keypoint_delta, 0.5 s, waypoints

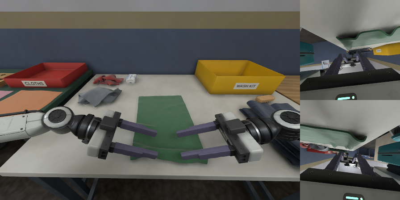R 101 307 200, -94 35 3, -3 0 -100, 63. L 8 307 203, 94 35 -3, 3 0 100, 63. Base. Head 0 36. Camera 368, 0 58 81, 100 0 0

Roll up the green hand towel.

R498532499500501505500501496 L502533499501500504500500495 B500500500 E500500
